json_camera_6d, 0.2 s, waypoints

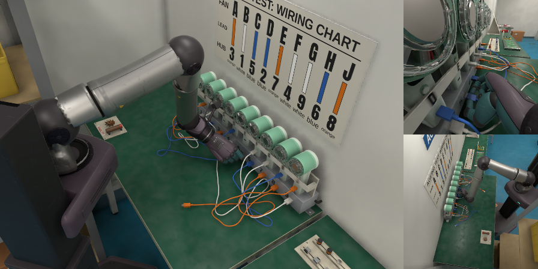R 134 75 1261, 54 41 73, 54 50 -68, 4, tips 18 33 106, 19 59 108, 6 45 63, -10 42 56, -22 42 51. Base. Camera 901, 1 -75 -66
{"arm": {"position": [0.134, 0.075, 1.261], "rotation": [0.642, -0.765, -0.053, 0.539, 0.500, -0.678], "gripper": 0.004, "thumb": [0.018, 0.033, 0.106], "index": [0.019, 0.059, 0.108], "middle": [0.006, 0.045, 0.063], "ring": [-0.010, 0.042, 0.056], "little": [-0.022, 0.042, 0.051]}, "base": [0.000, 0.000, 0.000]}

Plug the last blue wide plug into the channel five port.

{"arm": {"position": [0.136, 0.072, 1.261], "rotation": [0.666, -0.742, -0.082, 0.503, 0.527, -0.685], "gripper": 0.000, "thumb": [0.020, 0.048, 0.098], "index": [0.021, 0.043, 0.099], "middle": [0.006, 0.045, 0.063], "ring": [-0.010, 0.043, 0.056], "little": [-0.021, 0.041, 0.052]}, "base": [0.000, 0.000, 0.000]}
